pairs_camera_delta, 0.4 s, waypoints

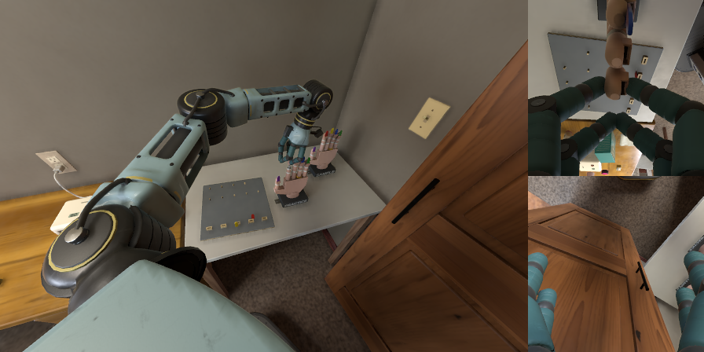R 364 -16 79, 0 70 71, -78 -45 44, 112, tips 19 -66 131, 19 66 131, -19 66 131, -19 -66 131. L 78 -60 621, -30 72 62, 31 69 -65, 12, tips 18 14 129, 19 -14 130, -19 -4 130, -19 5 130. Base. Head 39 46. Camera 651, 0 -70 -72

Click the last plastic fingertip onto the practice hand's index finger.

R: position x=+0 y=+0 z=+0 rotation rx=-0.1 ry=+0.0 rz=+0.0 | L: position x=-1 y=+15 z=+16 rotation rx=+0.3 ry=-1.4 rz=-0.8 grip=-12 thumb thumb_x=+0 thumb_y=-21 thumb_z=-10 index index_x=+0 index_y=+33 index_z=-21 middle middle_x=+0 middle_y=+31 middle_z=-24 ring ring_x=+0 ring_y=-31 ring_z=-23 | base forward=+0 left=+0 turn_left=+0.0 | head pan=-0.1 tilt=+0.0
